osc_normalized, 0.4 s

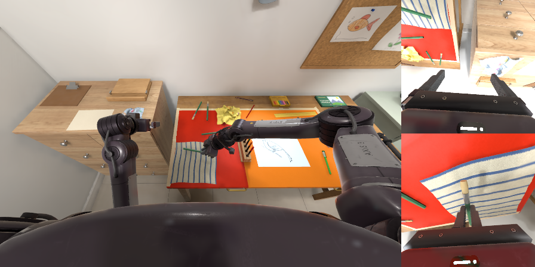R 462 -15 806, 11 48 -87, -98 22 0, 11. L 494 250 1016, 64 0 -77, 0 100 0, 110. Base. Head 0 56. Camera 126 0 1489, 56 0 -83, 0 -100 0

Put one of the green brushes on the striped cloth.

[0.046, 0.116, -0.079, 0.000, -0.010, 0.293, 0.84, 0.000, 0.002, -0.001, 0.000, 0.000, 0.000, -1.00, 0.000, 0.000, 0.000, 0.000, 0.000]
